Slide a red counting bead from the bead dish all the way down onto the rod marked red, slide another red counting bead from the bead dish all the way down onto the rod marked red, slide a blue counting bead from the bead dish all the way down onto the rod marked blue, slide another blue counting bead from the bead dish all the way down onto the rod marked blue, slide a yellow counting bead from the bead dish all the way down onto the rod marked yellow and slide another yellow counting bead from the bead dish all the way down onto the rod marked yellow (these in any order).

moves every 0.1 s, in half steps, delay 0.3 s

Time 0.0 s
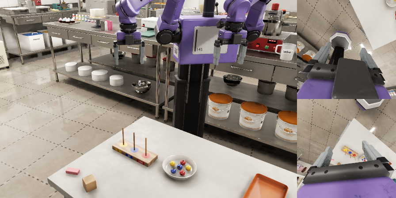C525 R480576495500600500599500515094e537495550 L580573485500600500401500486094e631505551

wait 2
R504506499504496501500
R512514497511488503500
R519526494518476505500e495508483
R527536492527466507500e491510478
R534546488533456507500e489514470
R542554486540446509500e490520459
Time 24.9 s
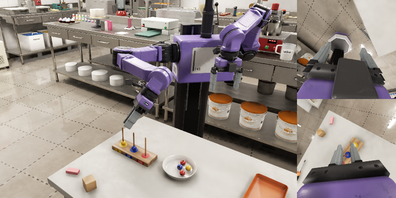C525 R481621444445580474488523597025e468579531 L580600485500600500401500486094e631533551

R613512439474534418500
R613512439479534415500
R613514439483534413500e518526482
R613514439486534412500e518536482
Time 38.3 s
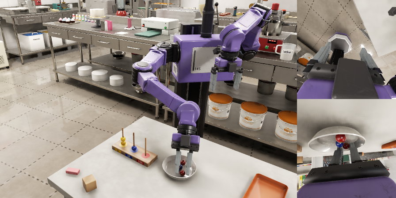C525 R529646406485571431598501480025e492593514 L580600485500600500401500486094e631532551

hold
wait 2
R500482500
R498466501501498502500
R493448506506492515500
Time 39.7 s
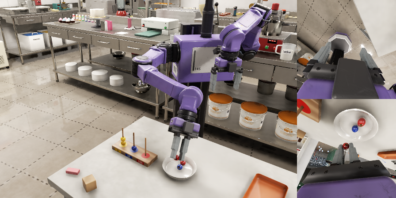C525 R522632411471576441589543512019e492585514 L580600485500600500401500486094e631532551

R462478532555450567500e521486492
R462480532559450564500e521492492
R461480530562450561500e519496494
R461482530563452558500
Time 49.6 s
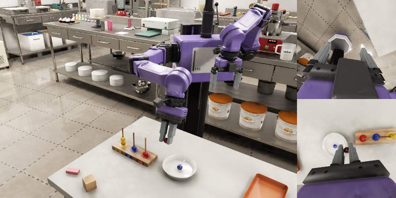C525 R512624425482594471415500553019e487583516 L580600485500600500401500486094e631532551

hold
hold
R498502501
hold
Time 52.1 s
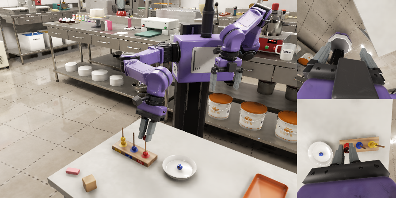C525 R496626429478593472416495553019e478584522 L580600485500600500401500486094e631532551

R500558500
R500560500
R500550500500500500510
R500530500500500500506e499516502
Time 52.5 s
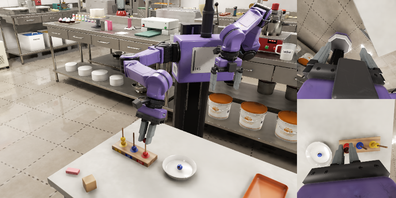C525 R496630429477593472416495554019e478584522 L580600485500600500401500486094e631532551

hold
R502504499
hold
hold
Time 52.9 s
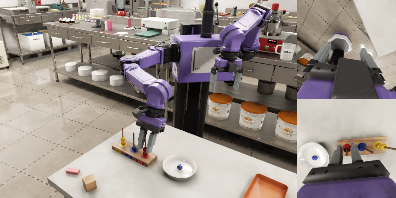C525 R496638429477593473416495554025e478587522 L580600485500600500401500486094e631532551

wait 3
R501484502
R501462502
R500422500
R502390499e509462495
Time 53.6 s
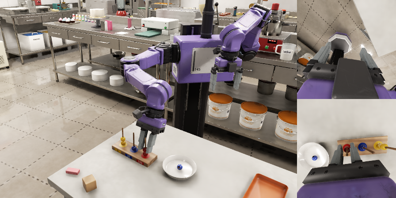C525 R497638429477593472416495554025e478588522 L580600485500600500401500486094e631533551

R513378496500498500500e519460488
R529390493499496498500
R559438482499494498500
R586490474499492496500
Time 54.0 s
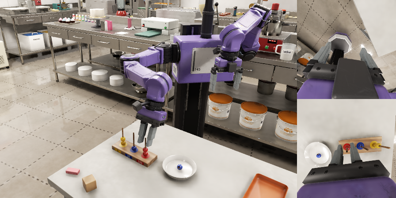C525 R497628429478593472416496553025e478584522 L580600485500600500401500486094e631533551

R607544466499492496500
R616578463499490496500e570530462
R613598464499490496500e571540466
R604602469499490496500e569544471
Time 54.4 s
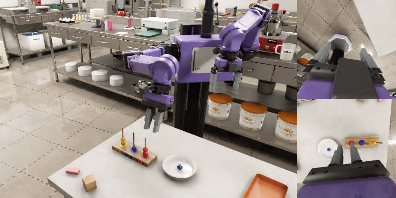C525 R507616426480594471414497550025e487580517 L580600485500600500401500486094e631533551

R577586477e555536482
R550566485498496499500
R525538493498498499500
hold
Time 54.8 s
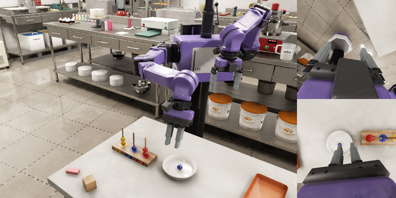C525 R525631420484594470411499546025e499586511 L580600485500600500401500486094e631533551

hold
hold
hold
hold
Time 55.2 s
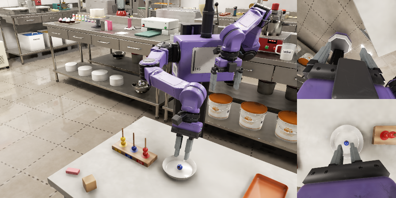C525 R529638419484594469411500545025e501588511 L580600485500600500401500486094e631533551

hold
R495508491
R490518482
R489534478
R489546478
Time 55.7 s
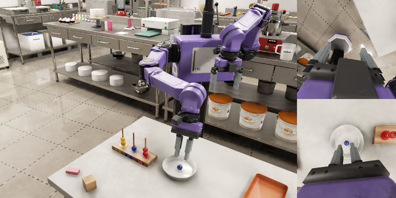C525 R529638418485594469410500545025e501588511 L580600485500600500401500486094e631533551

R494544485
R496536493
hold
hold
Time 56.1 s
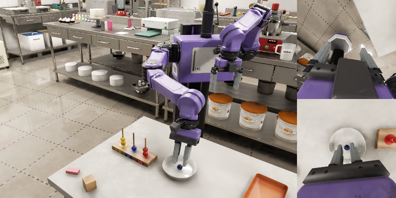C525 R527643415485594470411500545025e504590510 L580600485500600500401500486094e631533551

hold
R500500500500500500488
hold
hold
hold
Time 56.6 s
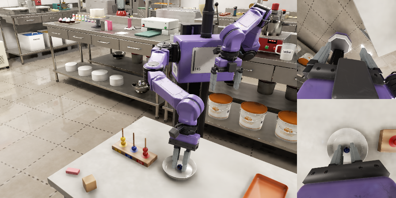C525 R527647415485594469411500545025e505591510 L580600485500600500401500486094e631533551

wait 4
R500486500
R498468501498502501500
R486440508493502506500e464480511
R466418519486504515500e436474517
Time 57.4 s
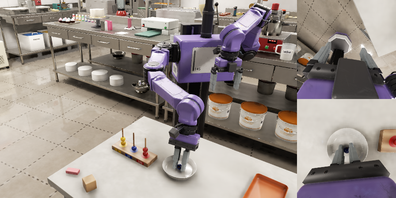C525 R527647415485594469411500545019e506591510 L580600485500600500401500486094e631533551

R437406533473506527500e398470535
R412406547459508537500e377468549
R392416559449510545500e369476564
R384424566444510550500e376486574
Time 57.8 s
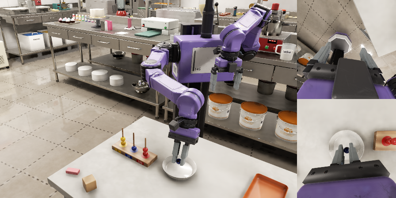C525 R524637416480591465411498546019e497587512 L580600485500600500401500486094e631533551

R378432568442510551500e387498582
R378442568440510551500
R387462563443510548500
R402484556450508542500
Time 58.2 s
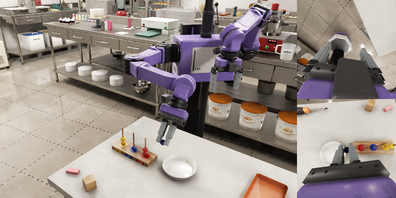C525 R509624424460574445414491551019e480584520 L580600485500600500401500486094e631532551

R433508541465504529500
R461522524478502519500
R484522509
R495514504
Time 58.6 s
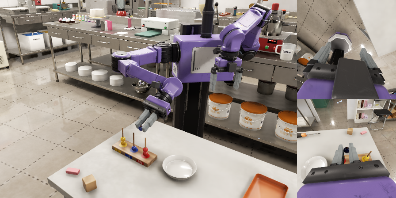C525 R490617434441540430420487559019e465586534 L580600485500600500401500486094e631533551

R498504501
hold
hold
hold
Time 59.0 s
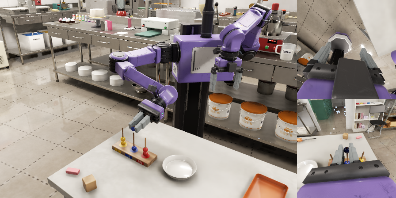C525 R486620437438528427422486561019e463587537 L580600485500600500401500486094e631532551

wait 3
R500500500
R500502500499498496500
R500504500
R500508500
R500512500
R500514500
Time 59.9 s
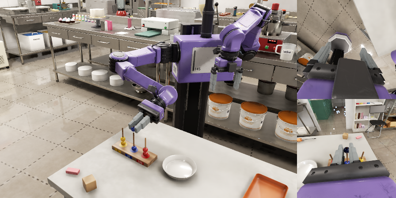C525 R485620437438528427422486561019e462587537 L580600485500600500401500486094e631532551

R500514500
R500514500
R500512500
hold
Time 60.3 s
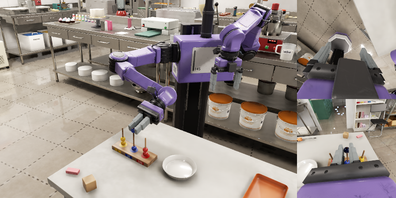C525 R485622437439529426421487560019e462588537 L580600485500600500401500486094e631532551

hold
hold
hold
R500510500
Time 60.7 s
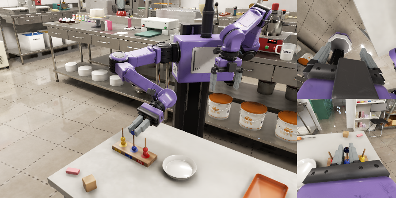C525 R485624437439529426421487560019e463588537 L580600485500600500401500486094e631532551

R500522500
R500542500
R501558502
R501560502e507522494
R500550500500500500510
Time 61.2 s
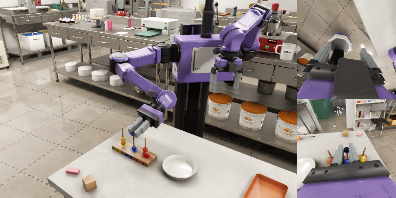C525 R485626437439529426421487560019e463588537 L580600485500600500401500486094e631532551

R500532500500498500506
hold
hold
hold
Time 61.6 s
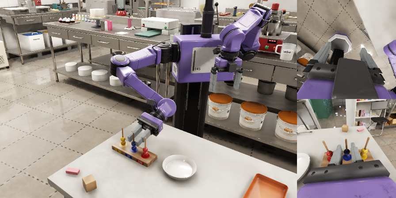C525 R485635437439529426421487560029e464591535 L580600485500600500401500486094e631532551

hold
R500486500
R500470500
R500438500
R501410502
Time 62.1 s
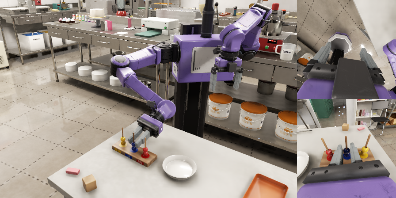C525 R485637437440529426421487560025e464592535 L580600485500600500401500486094e631532551

R504386505
R509378510500502500540
R520384525500502500540e489478514
R532398536502500499540
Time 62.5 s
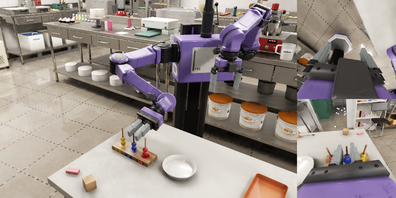C525 R485624437440529426421487560025e462588538 L580600485500600500401500486094e631532551

R532422538500500500540
R526446530500500500540
R514472519500500500540
R507488508500500500540
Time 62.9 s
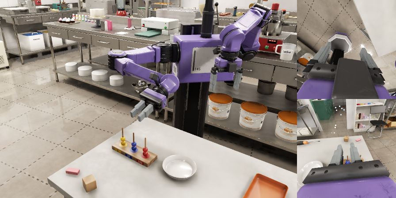C525 R489608441440529426421488560025e461585539 L580600485500600500401500486094e631533551

hold
hold
hold
hold
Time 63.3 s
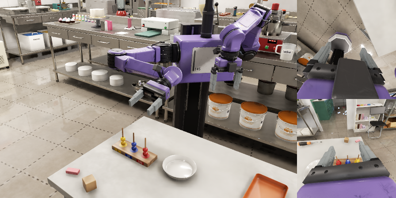C525 R491603445440529426421488559090e460584540 L580600485500600500401500486094e631533551

hold
hold
hold
R500500500
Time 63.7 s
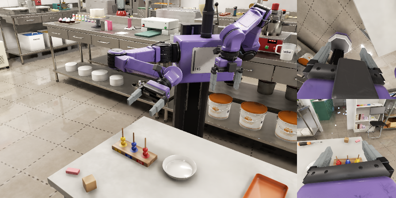C525 R491603445440529426421488560094e460584540 L580600485500600500401500486094e631533551

hold
hold
hold
hold
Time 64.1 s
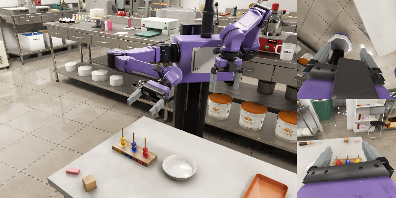C525 R491603445440529426421488560094e460584540 L580600485500600500401500486094e631533551

done
